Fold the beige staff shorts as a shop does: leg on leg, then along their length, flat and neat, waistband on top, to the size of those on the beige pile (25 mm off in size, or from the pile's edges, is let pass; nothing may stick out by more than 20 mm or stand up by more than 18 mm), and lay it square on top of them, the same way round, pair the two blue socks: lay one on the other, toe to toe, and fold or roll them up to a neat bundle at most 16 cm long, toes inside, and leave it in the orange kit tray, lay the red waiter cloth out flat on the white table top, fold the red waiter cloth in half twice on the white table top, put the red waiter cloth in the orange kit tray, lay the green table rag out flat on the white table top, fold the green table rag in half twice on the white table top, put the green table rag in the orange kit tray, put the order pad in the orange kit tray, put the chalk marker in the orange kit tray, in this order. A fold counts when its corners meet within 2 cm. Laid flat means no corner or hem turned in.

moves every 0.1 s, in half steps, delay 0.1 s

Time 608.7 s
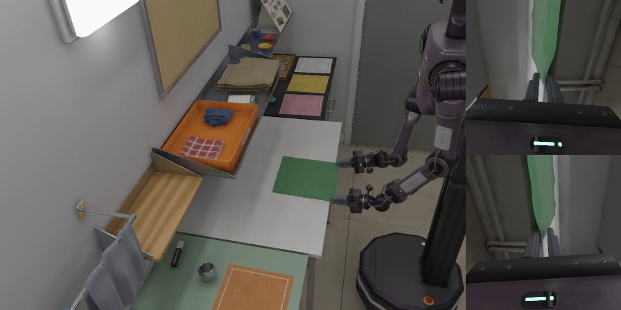C537 R603833659404519519482402506006e687747653 L583832596410519539518598494006e669747546

hold
hold
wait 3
R500494500 L503496499
R499488502 L501490498
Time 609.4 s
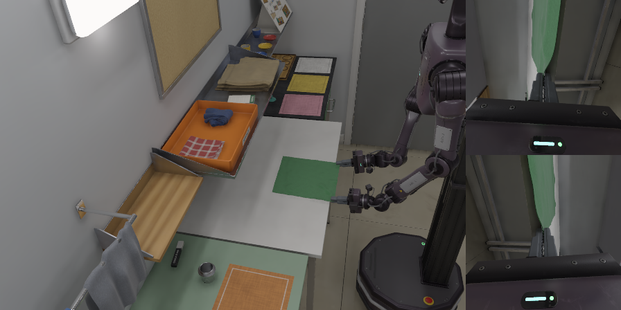C537 R603833659404519519482402506002e688747653 L583832596410519539518598494002e669747546

R499480502499498497500 L498482499499500497500
R500472500499498494500 L497474501499500494500
R500464500498500492500 L496464502498500492500
R494456501498500492500 L493454503498500492500
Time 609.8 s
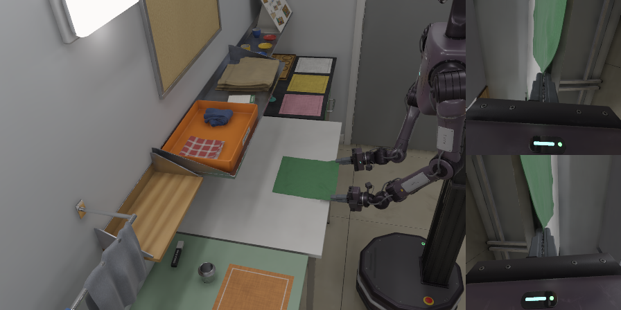C537 R602829660404521518479402506002e693747666 L583829596410521538521598494002e672746541

R492448502496500491500 L493448503498502492500
R490444501496498491500e510474575 L492444502498502492500
R487442502496498491500 L489444503496500491500
R487444502496500491500 L488444504496500491500
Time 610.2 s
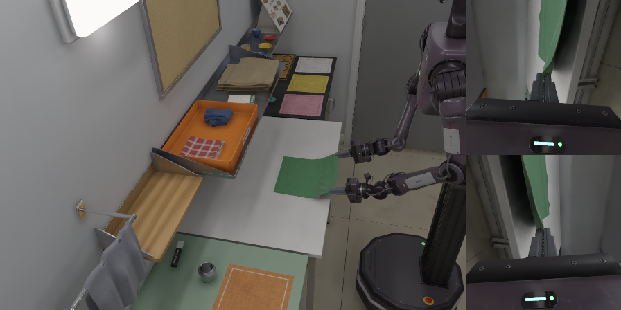C537 R600818660406529518472404508002e698742684 L581818597412528538527596492002e676744529

R486444503497500493500 L487444506498500492500e511488474
R486442503497500493500 L487444502498500492500
R488442504498500492500 L487444502498500492500
R489444503498500492500 L487444502498500492500
